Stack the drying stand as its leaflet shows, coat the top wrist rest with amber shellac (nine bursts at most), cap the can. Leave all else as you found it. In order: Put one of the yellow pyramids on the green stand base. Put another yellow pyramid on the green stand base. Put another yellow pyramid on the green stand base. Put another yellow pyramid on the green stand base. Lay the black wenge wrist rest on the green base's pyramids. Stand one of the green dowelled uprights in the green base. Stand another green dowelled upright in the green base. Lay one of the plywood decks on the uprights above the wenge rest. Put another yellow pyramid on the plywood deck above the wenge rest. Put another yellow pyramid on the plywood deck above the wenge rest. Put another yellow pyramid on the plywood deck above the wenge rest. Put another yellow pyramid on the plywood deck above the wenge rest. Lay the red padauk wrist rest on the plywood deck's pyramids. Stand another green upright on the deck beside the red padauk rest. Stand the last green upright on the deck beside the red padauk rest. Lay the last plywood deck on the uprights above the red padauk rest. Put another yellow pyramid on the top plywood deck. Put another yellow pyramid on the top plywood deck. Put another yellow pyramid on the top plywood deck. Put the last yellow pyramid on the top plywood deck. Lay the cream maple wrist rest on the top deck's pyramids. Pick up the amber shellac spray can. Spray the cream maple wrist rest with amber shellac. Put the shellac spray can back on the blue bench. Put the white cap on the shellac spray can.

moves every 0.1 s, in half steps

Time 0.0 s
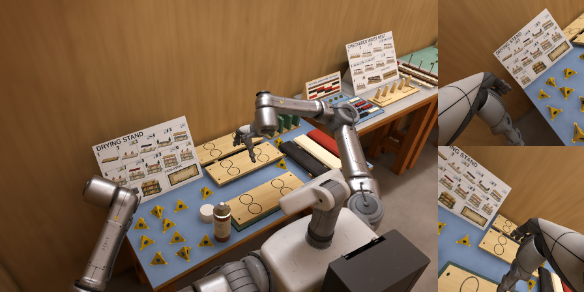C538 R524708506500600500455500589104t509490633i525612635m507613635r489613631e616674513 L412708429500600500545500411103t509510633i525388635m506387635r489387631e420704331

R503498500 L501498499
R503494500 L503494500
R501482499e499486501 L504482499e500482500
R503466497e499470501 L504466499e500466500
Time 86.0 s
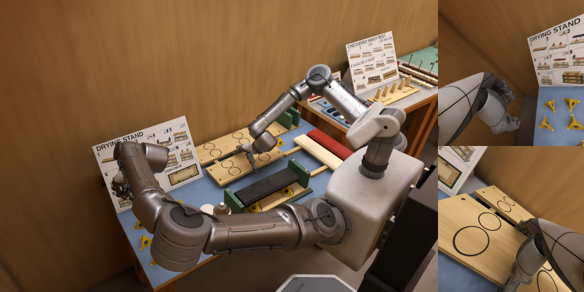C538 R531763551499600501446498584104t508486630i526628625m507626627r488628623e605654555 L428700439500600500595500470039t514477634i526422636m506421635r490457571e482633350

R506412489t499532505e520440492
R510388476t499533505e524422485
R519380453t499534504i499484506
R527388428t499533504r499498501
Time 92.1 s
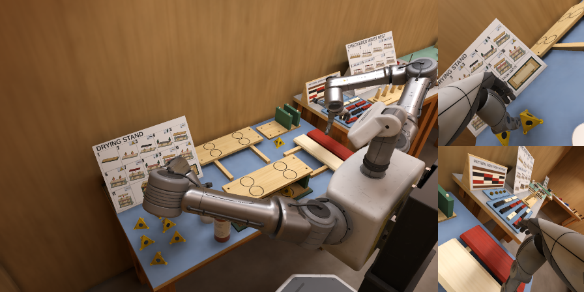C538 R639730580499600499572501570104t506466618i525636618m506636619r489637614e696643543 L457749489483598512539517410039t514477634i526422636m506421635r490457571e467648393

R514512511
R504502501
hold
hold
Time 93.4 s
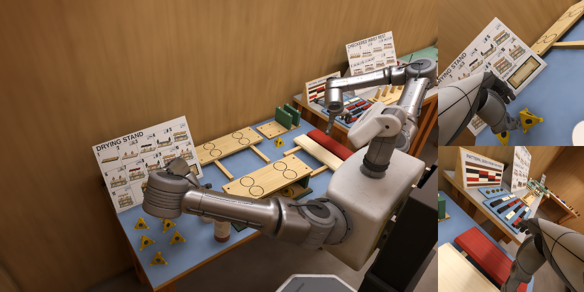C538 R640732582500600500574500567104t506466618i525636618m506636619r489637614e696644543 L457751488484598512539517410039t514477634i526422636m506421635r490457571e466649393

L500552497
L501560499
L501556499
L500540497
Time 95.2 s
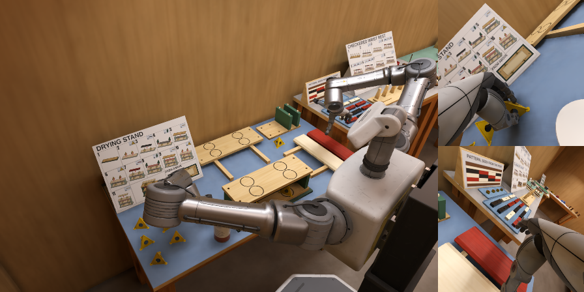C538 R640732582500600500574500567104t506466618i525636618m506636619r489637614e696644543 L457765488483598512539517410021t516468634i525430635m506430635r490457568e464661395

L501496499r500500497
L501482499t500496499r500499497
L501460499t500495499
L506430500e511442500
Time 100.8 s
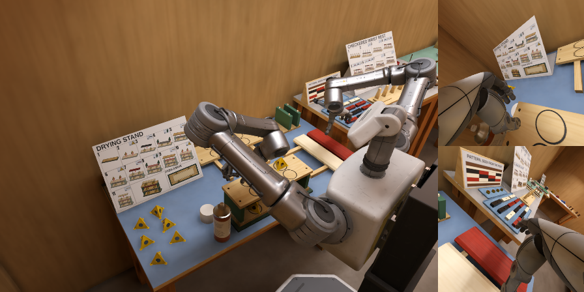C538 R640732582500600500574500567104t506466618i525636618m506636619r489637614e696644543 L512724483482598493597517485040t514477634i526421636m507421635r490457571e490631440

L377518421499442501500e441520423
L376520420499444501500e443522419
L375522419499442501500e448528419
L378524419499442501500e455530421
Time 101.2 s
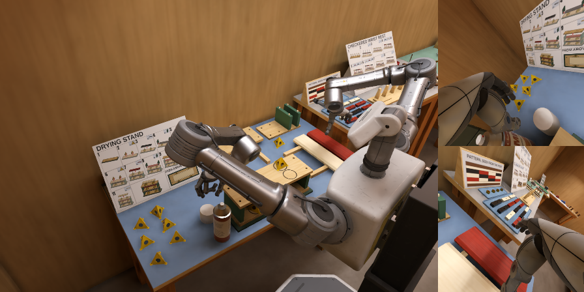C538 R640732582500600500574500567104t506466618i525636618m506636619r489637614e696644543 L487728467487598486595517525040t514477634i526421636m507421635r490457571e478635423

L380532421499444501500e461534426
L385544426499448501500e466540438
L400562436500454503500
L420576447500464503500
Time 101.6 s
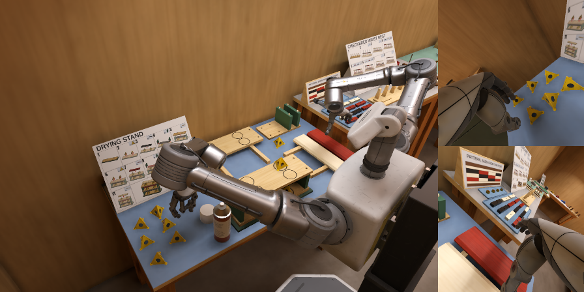C538 R640732582500600500574500567104t506466618i525636618m506636619r489637614e696644543 L464737452493598481580517558040t514477634i526421636m507421635r490457571e471643409

L452572466501478501500
L479556484501490501500
L494530494
L501510499
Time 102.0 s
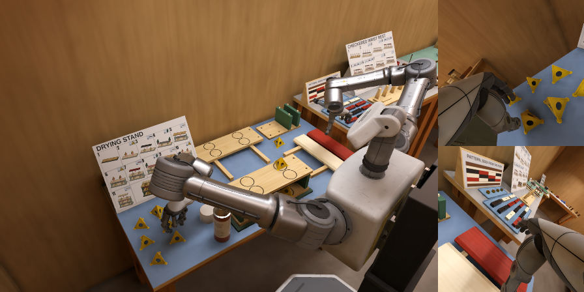C538 R640732582500600500574500567104t506466618i525636618m506636619r489637614e696644543 L457749448494598481573517566040t514477634i526421636m507421635r490457571e468651409

hold
hold
L500516497
L500534497
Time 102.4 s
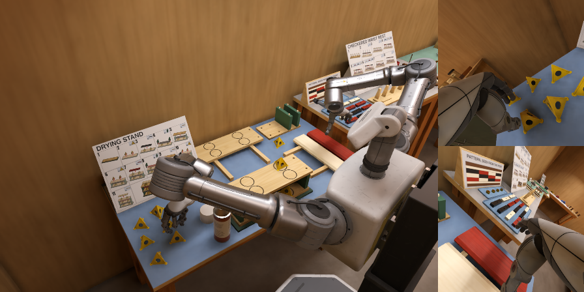C538 R640732582500600500574500567104t506466618i525636618m506636619r489637614e696644543 L458750448494598481573517566040t514477634i526421636m507421635r490457571e468652409

L500552497
L500560500
L500556500500502500500
L500540497
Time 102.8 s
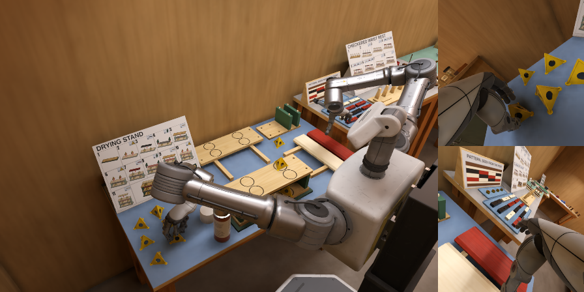C538 R640732582500600500574500567104t506466618i525636618m506636619r489637614e696644543 L458762448494598480573518566040t514477634i526421636m507421635r490457571e467660413

L501520496
hold
hold
L500498500
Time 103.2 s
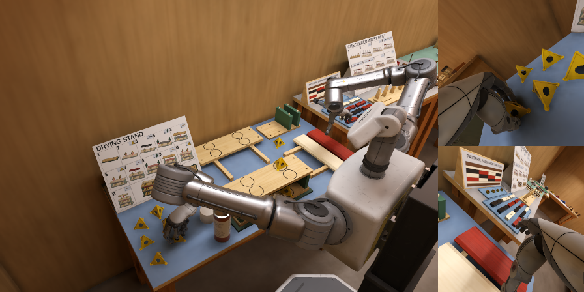C538 R640732582500600500574500567104t506466618i525636618m506636619r489637614e696644543 L458765448494598481574518565040t514477634i526421636m507421635r490457571e467662414

Lt500497500i500503500m500502500
Lt501494500i500506500m500505500
Lt501491500i500509500m500508500
Lt501495500i500506500m500510500
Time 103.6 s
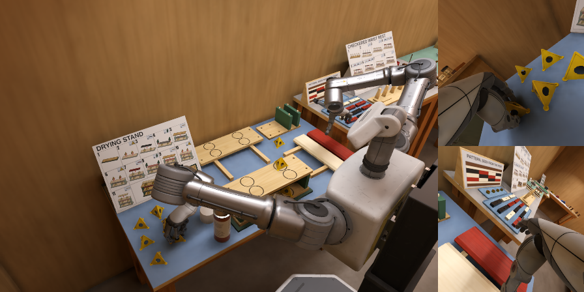C538 R640732582500600500574500567104t506466618i525636618m506636619r489637614e696644543 L458765448494598481574517565029t515472634i526427636m507426635r490457571e467662414

Lt501496500i500506500m500505500
Lt500499500i500502500m499500500
L500500497t500494498i499503499m500500499r500500499
Lt500495498i499502499r500500497
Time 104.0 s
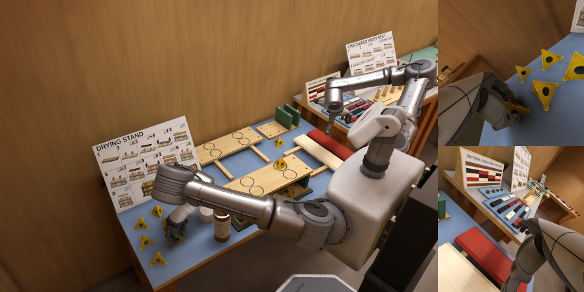C538 R640732582500600500574500567104t506466618i525636618m506636619r489637614e696644543 L458764448494598481574517565023t515470634i526430636m507430635r490457571e467662414

Lt501494499i500504499m500503499
Lt500495499r500500497
L500496497r500499497
L500480497
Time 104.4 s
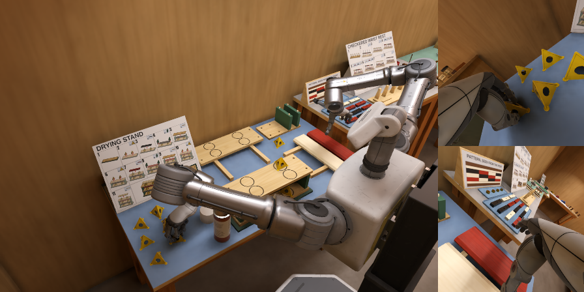C538 R640732582500600500574500567104t506466618i525636618m506636619r489637614e696644543 L458764448494598481574517565021t515469634i526431636m507431635r490456566e467662414

L501458499
L503424500
L510398501e509432477
L523378509500504500500e516422482
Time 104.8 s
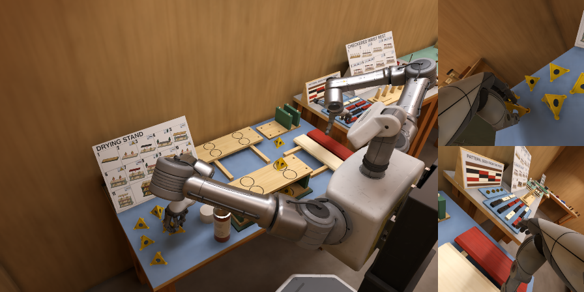C538 R640732582500600500574500567104t506466618i525636618m506636619r489637614e696644543 L459747449494598481574517565021t515469634i526432636m507431635r490456566e468652410

L542374517499508499500e521424493
L571386532499512499500t500495499i499503499r500500499e525432511
L594408544499514499500t500495499e539428548
L613438554497518500500t500495499e545444577
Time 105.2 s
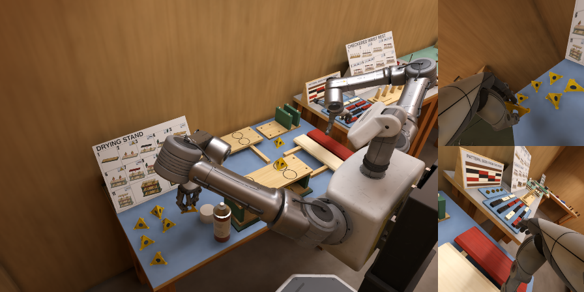C538 R640732581500600500574500567104t506466618i525636618m506636619r489637614e696644543 L474726456492598482580517558021t515469634i526432635m507431635r490456565e474636411

L624460560497520500500t500495499e556450597
L630480560499522499500e566460607
L633488560501522499500e570472608
L633494560501522499500e567492605
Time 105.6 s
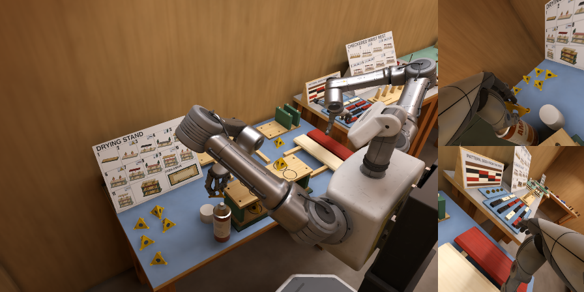C538 R640732582500600500574500567104t506466618i525636618m506636619r489637614e696644543 L500722469488598483588518545021t515469634i526432635m507431635r490456565e486628432

L631496562500522497500e584486605
L631496562499522499500e601478602
L634494562499522499500e604486594
L634494562500522497500e600500584
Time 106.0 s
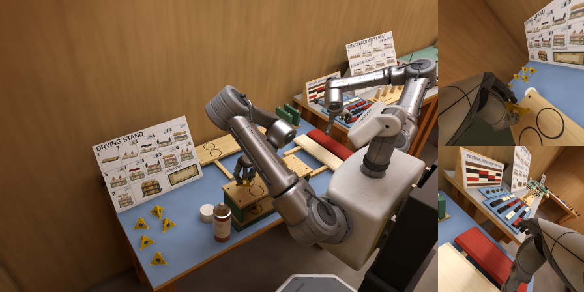C538 R640732582500600500574500567104t506466618i525636618m506636619r489637614e696644543 L527721482486598484593519530021t515469634i526432635m507431635r490456565e506624452

L633494560503522497500
L631496559501524499500
L631500559501524499500
L630508560501522499500
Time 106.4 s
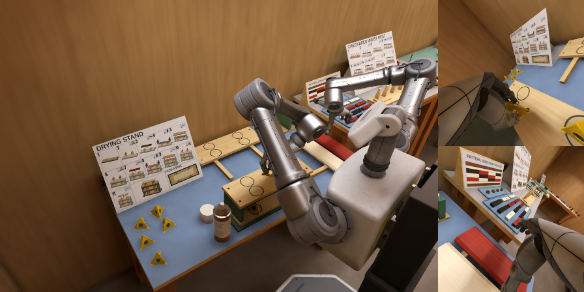C538 R640732582500600500574500567104t506466618i525636618m506636619r489637614e696644543 L554720495484598487597518515021t515469634i526432635m507431635r490456565e527626467

L625518559501522499500e597544556
L602536546501518499500e570564551
L572548530503512497500e542574543
L537546514503506497500e520560528
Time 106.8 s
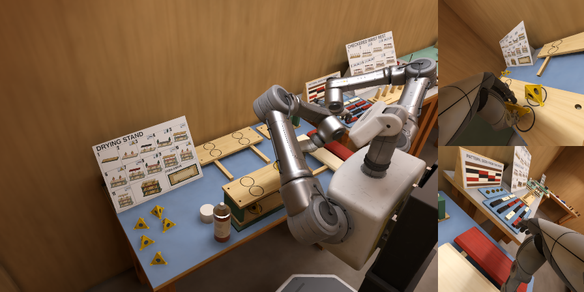C538 R640732582500600500574500567104t506466618i525636618m506636619r489637614e696643544 L573728504483598488598518505021t515469634i526432635m507431635r490456565e543637477

L514536503e510538516
L501520499501502499500
hold
hold
hold
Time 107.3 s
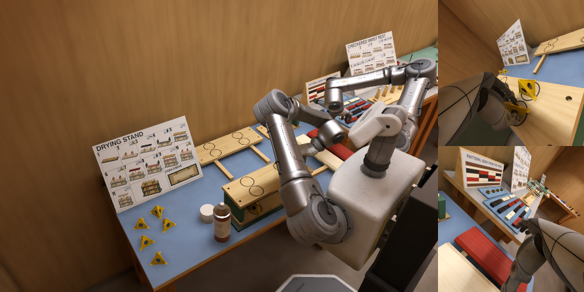C538 R640732582500600500574500567104t506466618i525636618m506636619r489637614e696643543 L573731504483598489598517504021t515469634i526432635m507431635r490456565e544642479

Lt500498500i500501500m500501500
Lt500499500i500500501m500501500
Lt500501500i500499500m500499500
hold
Lt500501500i500499500m500498500
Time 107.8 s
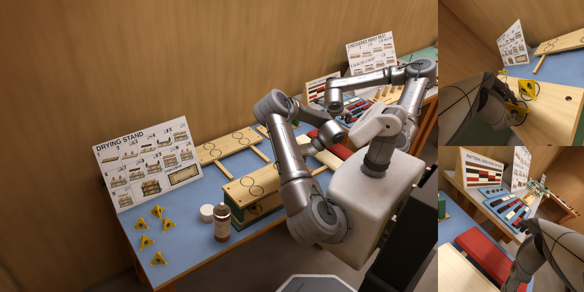C538 R640732582500600500574500567104t506466618i525636618m506636619r489637614e696643543 L573731504483598489598517504023t515470634i526430636m506430635r490456565e544642479

Lt500502500i500498500
Lt499505500i500494500m500494500
Lt499507500i499490499m500491500r500501503
Li499493500m500494500r500501505
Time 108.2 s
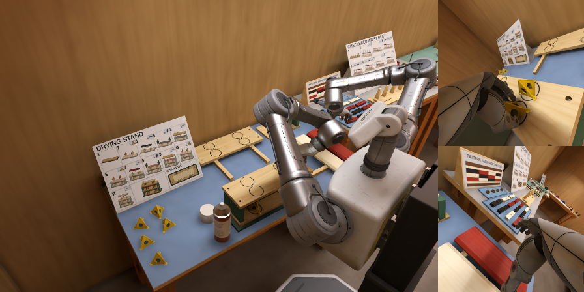C538 R640732582500600500574500567104t506466618i525636618m506636619r489637614e696643544 L573731504483598489598517504037t514476634i526422635m507422635r490456567e544642479

hold
Lr500500503
hold
L500488497r500500501
L500466497
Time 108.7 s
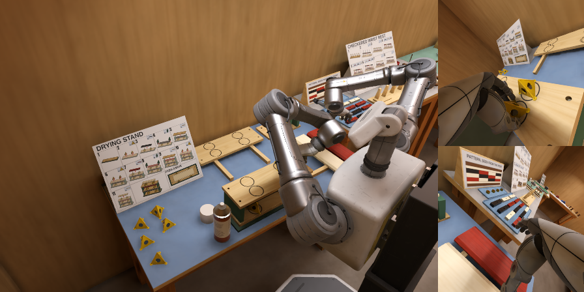C538 R640732582500600500574500567104t506466618i525636618m506636619r489637614e696643544 L573731504483598489598517504040t514477634i525421636m507421635r490457571e543641478

L499446496
L492436494
L463446488500496500500e475454474
L421468477500490500500e442460467
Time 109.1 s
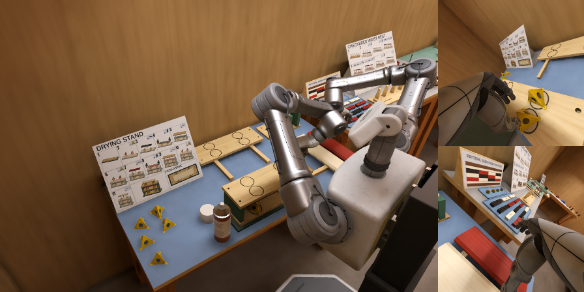C538 R640732582500600500574500567104t506466618i525636618m506636619r489637614e696643544 L571720503483598489598517505040t514477634i525421636m507421635r490457571e540633474

L386490467500488500500e414476461
L367506462500486500500e398492457
L363514464499486501500
L362516462499486501500
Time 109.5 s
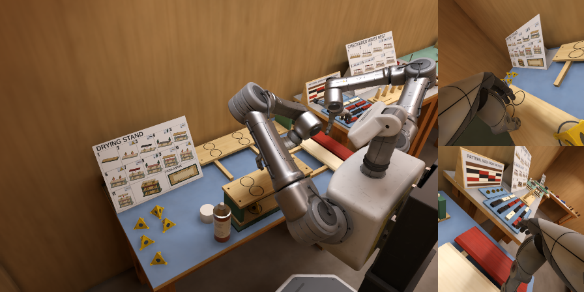C538 R640732582500600500574500567104t506466618i525636618m506636619r489637614e696644543 L545720497485598488598517514040t514477634i525421636m507421635r490457571e520629465

L363518461499486501500
L363518461499484501500
L363520461499484501500
L363520461500486500500
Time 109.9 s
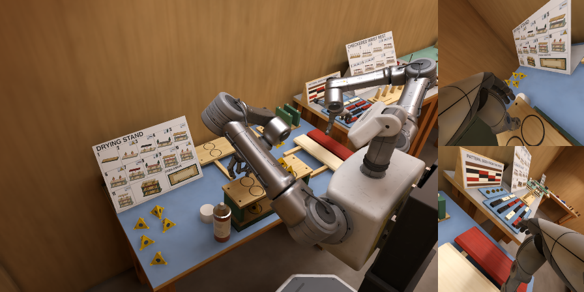C538 R640732582500600500574500567104t506466618i525636618m506636619r489637614e696644543 L517724490487598485596517524040t514477634i525421636m507421635r490457571e501631452

L363520461501486501500e433508432
L362518462500486503500
L362518462500486503500
L362518462500486503500
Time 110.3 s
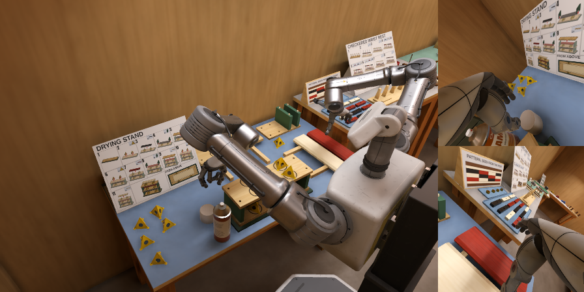C538 R640732582500600500574500567104t506466618i525636618m506636619r489637614e696644543 L489728482488598484593517533040t514477634i525421636m507421635r490457571e487633437

L362518462501486501500
L362518462501486501500
L362518462501486501500
L362520462500486503500
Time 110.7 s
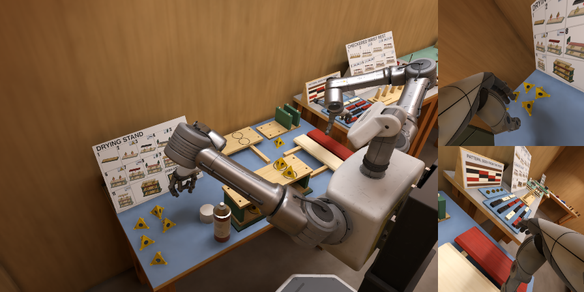C538 R640732582500600500574500567104t506466618i525636618m506636619r489637614e696644543 L461732475490598483589516542040t514477634i525421636m507421635r490457571e478638425

L362522462500486503500e475532469
L363528464501486501500e478538477
L372536464501488501500e479546487
L383548467501488504500
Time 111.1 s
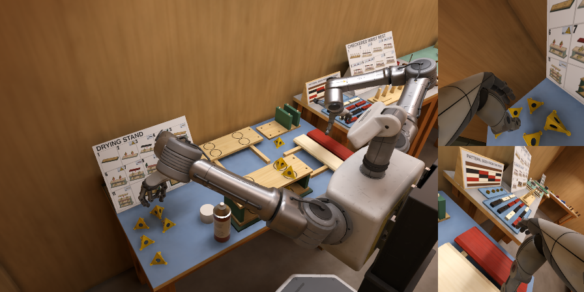C538 R640732582500600500574500567104t506466618i525636618m506636619r489637614e696644543 L433738468492598482584516551040t514477634i525421636m507421635r490457571e473645419

L411554475501492504500
L448554487
L479538496
L494516497501500501500
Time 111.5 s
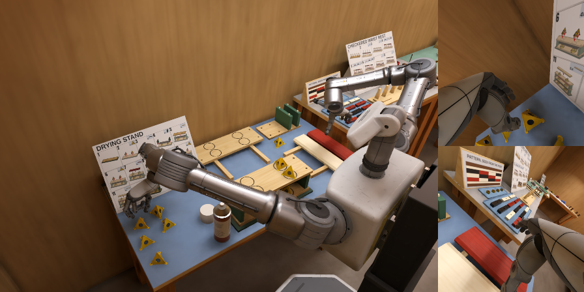C538 R640732582500600500574500567104t506466618i525636618m506636619r489637614e696644543 L420749465492598481582517554040t514477634i525421636m507421635r490457571e470655420

hold
L501498499
hold
hold
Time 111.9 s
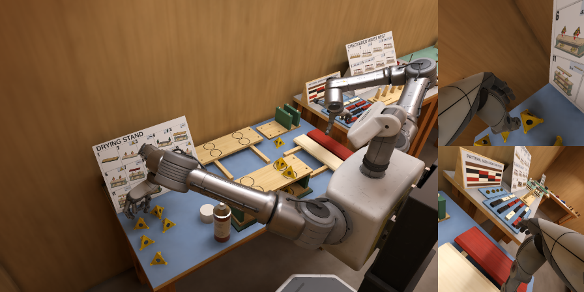C538 R640732582500600500574500567104t506466618i525636618m506636619r489637614e696644543 L420749465492598482582517555040t514477634i525421636m507421635r490457571e470655420

L500514500
L501532499
L501552499
L501562499
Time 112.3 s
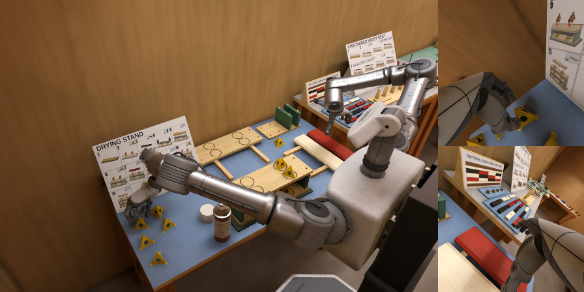C538 R640732582500600500574500567104t506466618i525636618m506636619r489637614e696644543 L420757465492598481582517555040t514477634i525421636m507421635r490457571e470659422

L501556499501500501500
L500540497
L500520497
L501506499
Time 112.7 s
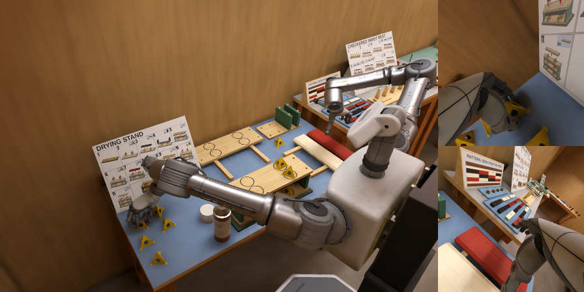C538 R640732582500600500574500567104t506466618i525636618m506636619r489637614e696644543 L420765465492598482582517555040t514477634i525421636m507421635r490457571e470665424

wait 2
Lt500498500i500503500m500501500
Lt501494500i500506500m500505500
Lt501491500i500509500m500508500
Lt501495500m500510500
